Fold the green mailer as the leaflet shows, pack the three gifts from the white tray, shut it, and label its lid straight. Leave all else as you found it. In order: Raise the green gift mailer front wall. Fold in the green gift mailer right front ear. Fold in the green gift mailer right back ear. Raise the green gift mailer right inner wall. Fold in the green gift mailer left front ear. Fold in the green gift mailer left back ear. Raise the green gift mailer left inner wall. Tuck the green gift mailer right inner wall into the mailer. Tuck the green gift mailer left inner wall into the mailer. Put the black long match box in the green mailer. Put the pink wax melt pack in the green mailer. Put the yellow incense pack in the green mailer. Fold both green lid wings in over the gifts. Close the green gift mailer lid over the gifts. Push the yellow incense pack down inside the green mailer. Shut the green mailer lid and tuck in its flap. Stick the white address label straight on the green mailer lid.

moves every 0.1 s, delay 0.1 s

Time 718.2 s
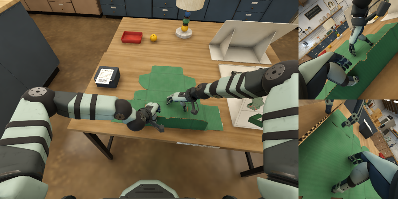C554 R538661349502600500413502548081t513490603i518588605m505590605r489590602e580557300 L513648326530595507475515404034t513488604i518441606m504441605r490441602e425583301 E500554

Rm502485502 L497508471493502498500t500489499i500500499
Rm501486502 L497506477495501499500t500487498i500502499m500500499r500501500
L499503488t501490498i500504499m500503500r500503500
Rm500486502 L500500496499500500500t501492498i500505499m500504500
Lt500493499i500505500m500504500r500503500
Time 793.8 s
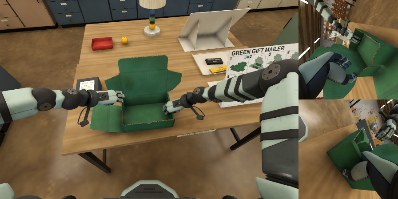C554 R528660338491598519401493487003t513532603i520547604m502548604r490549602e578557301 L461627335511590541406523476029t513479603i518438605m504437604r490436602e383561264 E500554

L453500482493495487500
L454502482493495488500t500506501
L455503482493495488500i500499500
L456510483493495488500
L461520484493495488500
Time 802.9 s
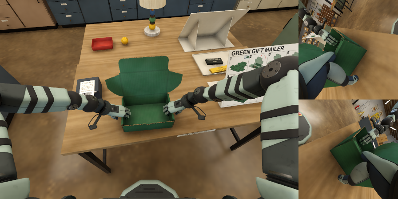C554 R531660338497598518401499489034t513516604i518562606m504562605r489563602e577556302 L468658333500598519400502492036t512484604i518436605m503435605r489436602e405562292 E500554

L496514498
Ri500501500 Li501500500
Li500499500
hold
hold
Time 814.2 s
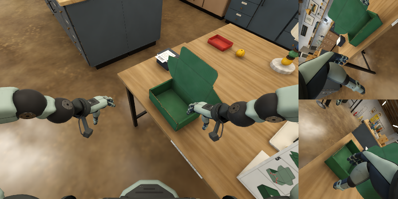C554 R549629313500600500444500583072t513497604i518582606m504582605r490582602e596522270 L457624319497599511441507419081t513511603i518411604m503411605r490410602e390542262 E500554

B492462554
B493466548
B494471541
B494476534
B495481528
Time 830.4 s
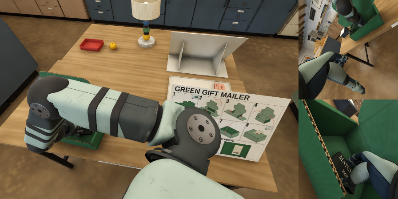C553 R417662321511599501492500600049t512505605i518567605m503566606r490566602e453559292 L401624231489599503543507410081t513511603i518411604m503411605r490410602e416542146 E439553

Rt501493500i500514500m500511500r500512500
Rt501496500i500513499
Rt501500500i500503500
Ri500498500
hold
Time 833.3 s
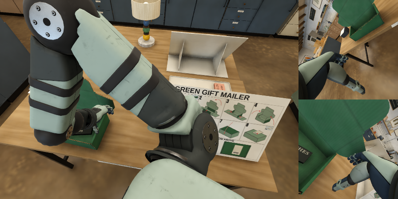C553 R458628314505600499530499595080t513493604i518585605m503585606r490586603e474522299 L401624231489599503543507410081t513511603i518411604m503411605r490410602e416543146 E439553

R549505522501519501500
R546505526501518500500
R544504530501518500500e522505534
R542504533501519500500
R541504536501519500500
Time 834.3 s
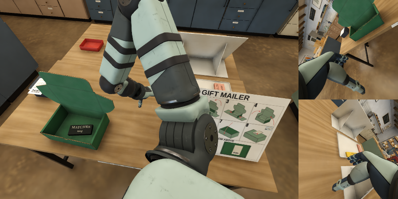C553 R505633347504600500585497553080t513493604i518585605m503585606r490586603e505526331 L401624231489599503543507410081t513511603i518411604m503411605r490410602e416543146 E439553

R544502530501515500500
R546502528501514500500
R546503526501513500500
R547503523501512500500
R549502522501512500500
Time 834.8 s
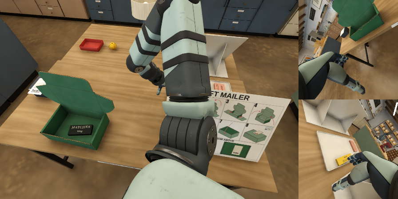C553 R526635362504600500595497531080t513493604i518585605m503585606r490586603e520529336 L400624231489599503543507410081t513511603i518411604m503411605r490410602e415543146 E439553

R550502520500511500500e514503501
R551502518500510500500e502501500
R551501516501509500500e498501501
R551501514501509500500e503505503
R552501513500508501500e511509505
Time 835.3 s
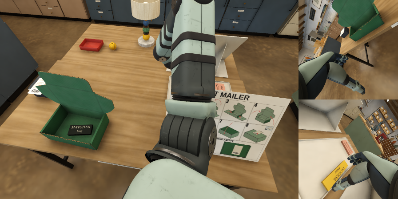C553 R556636373503600500599497510080t513493604i518585605m503585606r490586603e527531337 L400624231489599503543507410081t513511603i518411604m503411605r490410602e415543146 E439553

R553502512500507501500e510511506
R552502511501507501500e511513507
R553502510501507500500
R553503511500507501500
R552505511500507501500
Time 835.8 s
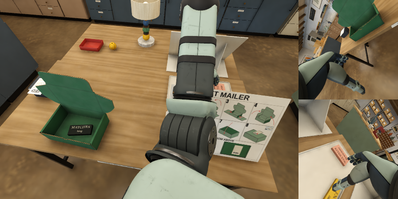C553 R581637380502600500600498497080t513493604i518585605m503585606r490586603e533537340 L400624231489599503543507410081t513511603i518411604m503411605r490410602e415542146 E439553

R551506511501507501500
R549509510501507500500
R537517507501505500500
R522523503
R509516501500501500500
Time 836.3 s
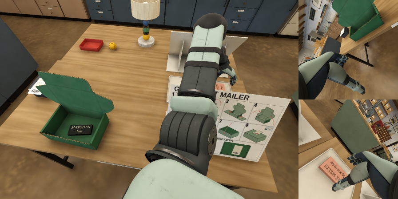C553 R606644386500600500599500485080t513493604i518585605m503585606r490586603e547555344 L400624231489599503543507410081t513511603i518411604m503411605r490410602e415543146 E439553

R502505499
hold
hold
R501499499
hold
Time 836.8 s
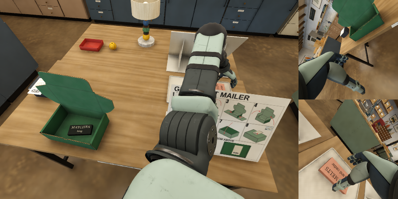C553 R608647386500600499599500484080t513493604i518585605m503585606r490586603e547557344 L400624231489599503543507410081t513511603i518411604m503411605r490410602e415543146 E439553

R501508497
R501521492
R501529490
R501527494
R500520498
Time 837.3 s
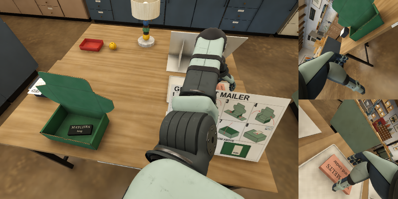C553 R608655384500600499599500484080t513493604i518585605m503585606r490586603e549562344 L400624231489599503543507410081t513511603i518411604m503411605r490410602e415543146 E439553

R500514499
R500509498
R500504498
Rm500501500
hold
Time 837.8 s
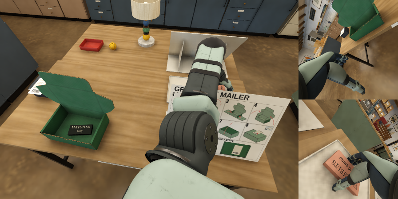C553 R609661384501600500599499484080t513493604i518585605m504585605r490586603e552568345 L400624231489599503543507410081t513511603i518411604m503411605r490410602e415543146 E439553

Rt500504500i500496500m500497500r500498500
Rt500505500i500495500m500494500r500496500
Rt500505500i500495500
Rt500505500i500496500m500494501r500496500
Rt500506500i500495500m500493501r500496500
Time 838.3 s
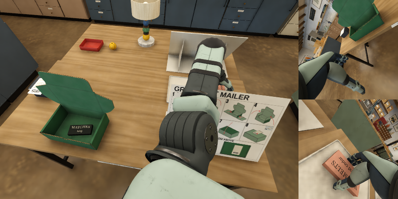C553 R609661384501600500599499484073t513496604i518580605m504583604r490582603e551568344 L400624231489599503543507410081t513511603i518411604m503411605r490410602e415543146 E439553

Rt500507500i500495500r500496500
Rt500507500i500495500r500496500
Rt500507500i500495500r500496500
Rt500507500i500495500m500494500r500496500
Rt500507500i500495500r500496500
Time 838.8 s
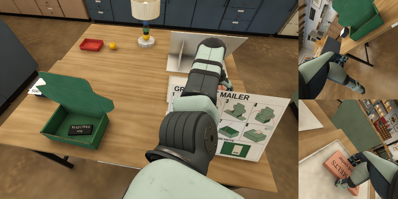C553 R609661384501600500599499484061t512503604i518573605m504580605r490575602e552568345 L400624231489599503543507410081t513511603i518411604m503411605r490410602e415542146 E439553

Rt500507500i500495500m500495500r500496500
Rt500502500i500499500m500495500r500496500
Rm500495500r500500499
Rm500495500r500501500
Rm500495500
Rm500495500
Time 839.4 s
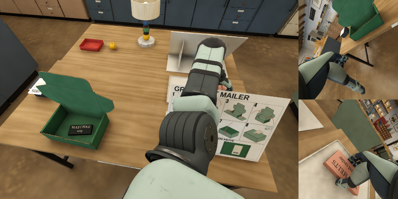C553 R609661384501600500599499484056t512505604i518573605m504573605r490573602e552568345 L400624231489599503543507410081t513511603i518411604m503411605r490410602e415543146 E439553

Rt500503500m500500501
Rt501512500i500494500m500498500r500499500
Rt501521499i500489500m500496500r500498500
Rt502527497i500485499m500493500r500497500
R500501499
R500498499m500492499r500497500
R500492499i499485499
R500486499
R500479498
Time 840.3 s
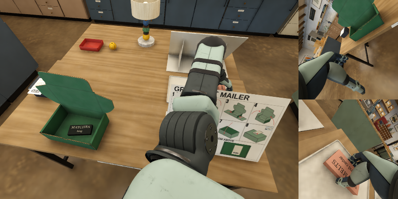C553 R608659383500600499599500484053t513507605i518572605m503572605r489573603e550565344 L400624231489599502543507410081t513511603i518411604m503411605r490410602e415542146 E439553

R500474498
R500477499
R501488499
hold
hold
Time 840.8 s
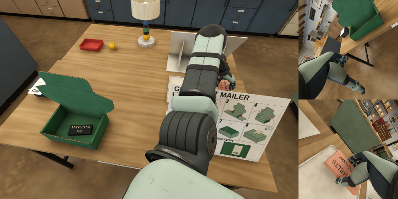C553 R608651384500600499599500484053t513507605i517572605m503572605r489573603e548558344 L400624231489599503543507410081t513511603i518411604m503411605r490410602e415542146 E439553

Rt500525496r500497500
hold
hold
R499498497
hold
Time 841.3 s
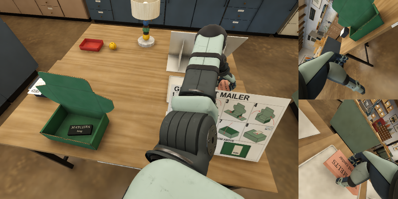C553 R608651383500600499599500484053t513507604i517572605m503572605r489573603e548558344 L400624231489599502543507410081t513511603i518411604m503411605r490410602e415543146 E439553

hold
hold
R496482498500499500500
R488466496500498500500
R471467495501497500500e474464497
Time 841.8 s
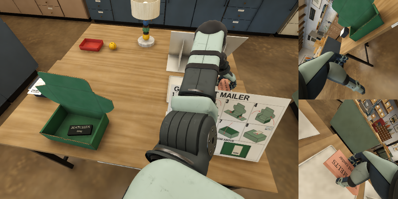C553 R605644382500600499599500486053t513507604i517572605m503572605r489573603e544551343 L400624231489599502543507410081t513511603i518411604m503411605r490410602e415542145 E439553

R456480492500495500500
R448489492499494500500
R446493492499494500500
R446495492500494500500
R447496492500494500500
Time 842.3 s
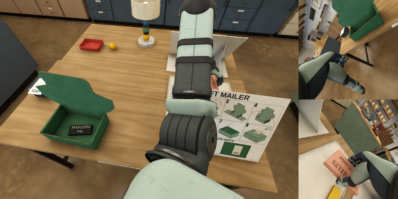C553 R579638379501600499600499496053t513507604i517572605m503572605r489573603e530537340 L400624231489599502543507410081t513511603i518411604m503411605r490410602e415542146 E439553

R447496491499494501500
R447497491499494501500
R446497490500493500500
R447497489500492500500
R448497486499492500500t499525496
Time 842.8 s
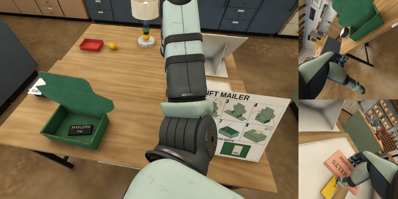C553 R553637375501600499600499507053t513507604i517572605m503572605r489573603e518531337 L400624231489599502543507410081t513511603i518411604m503411605r490410602e415542146 E439553

R448497483499492500500
R449497480499491500500
R450496478500490501500
R452496474500490501500
R454496470499489500500
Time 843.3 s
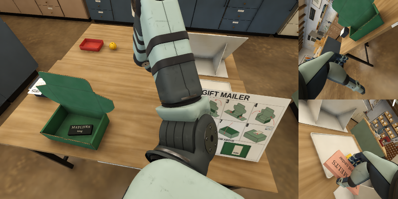C553 R526636365501600498597500524053t511507604i517572605m503573605r489573603e504526331 L401624231489599502543507410081t513511603i518411604m503411605r490410602e415542146 E439553

R458496467499488500500
R459496465499487500500
R462495461500487500500
R465495459500487500500
R468495456499486500500t502525496
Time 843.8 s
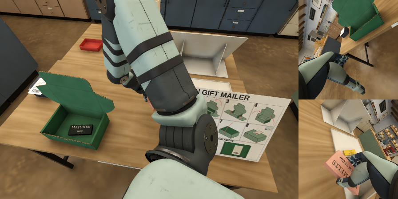C553 R504634347502600498589499545053t511507604i517572605m503573605r489573603e491522319 L401624231489599502543507410081t513511603i518411604m503411605r490410602e416542146 E439553

R469495455499485500500
R469495455499485500500e482494467
R467495457499484500500e483495466
R463494462500483500500e484496463
R460494466500482500500e487498468
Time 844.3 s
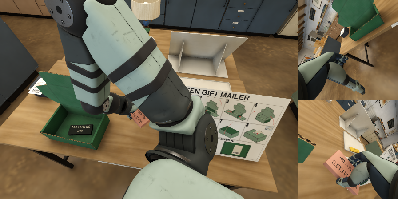C553 R486631324503600498573499569053t512507604i517572605m503572605r489573603e480518301 L401624231489599503543507410081t513511603i518411604m503411605r490410602e416543146 E439553

R457495472500482500500e490500473
R454495478499481501500
R453495486499481501500
R451495493500480501500
R450495501500481501500e490508493
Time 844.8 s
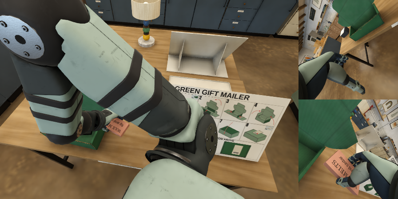C553 R462629312504600499545499589053t512507604i517572605m503572605r489573603e475518286 L401624231489599503543507410081t513511603i518411604m503411605r490410602e416542146 E439553

R448495507500481501500e490511507
R448497512500482502500e489513509
R450500515500482502500
R450505515501482502500e485518505
R452512513501482502500e482524511
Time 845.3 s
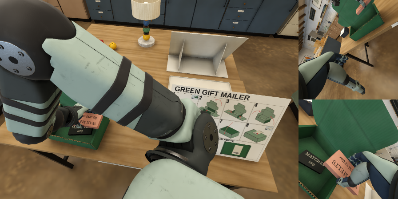C553 R434628316502600500512500599053t512507604i517572605m503572605r489573603e469523285 L401624231489599503543507410081t513511603i518411604m503411605r490410602e416542146 E439553

R460524512500485501500
R469536510500489501500
R483545506500494501500
R494546502500497501500e483541512
R501540500e488536513
